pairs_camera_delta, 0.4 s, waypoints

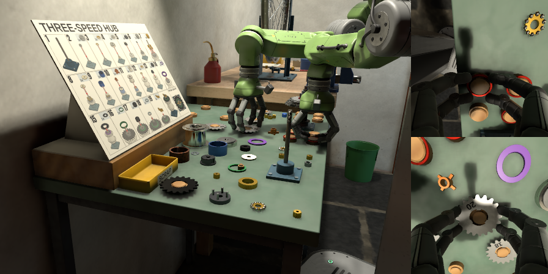R 130 -40 1082, -1 95 30, -73 20 -65, 61, tips 19 -38 146, 18 39 146, -18 38 146, -18 -40 146. L 311 12 991, -1 95 30, -94 -11 32, 24, tips 18 20 131, 18 -20 130, -18 -17 130, -18 18 130. Base. Camera 1111, 1 -95 -30

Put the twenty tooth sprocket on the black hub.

R: position x=+107 y=-122 z=-1 rotation rx=-0.1 ry=+0.0 rz=+0.1 grip=-15 thumb thumb_x=+0 thumb_y=+12 thumb_z=-2 index index_x=+0 index_y=-20 index_z=-3 middle middle_x=+0 middle_y=-19 middle_z=-4 ring ring_x=+0 ring_y=+23 ring_z=-4 | L: position x=+0 y=-4 z=-1 rotation rx=+0.0 ry=+0.0 rz=+0.1 grip=-15 thumb thumb_x=+0 thumb_y=-4 thumb_z=-1 index index_x=+0 index_y=+5 index_z=-2 middle middle_x=+0 middle_y=+5 middle_z=-2 ring ring_x=+0 ring_y=-4 ring_z=-1 | base forward=+0 left=+0 turn_left=+0.0
